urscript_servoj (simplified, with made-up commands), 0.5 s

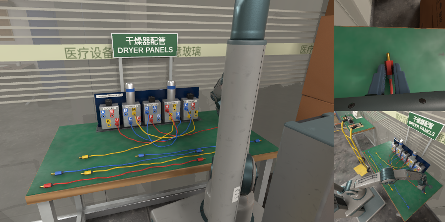R joints 40 54 12 69 -47 49 85, 601 -464 17, 1 -50 -87, -100 0 -1, 14. Torso joints 434. Camera -305 373 535, 85 -38 -36, -41 -91 1
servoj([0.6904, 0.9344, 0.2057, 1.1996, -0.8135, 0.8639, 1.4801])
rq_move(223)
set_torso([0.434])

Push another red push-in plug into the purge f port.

servoj([0.7629, 0.7918, 0.3269, 1.3815, -0.8686, 0.7423, 1.2724])
rq_move(254)
set_torso([0.435])
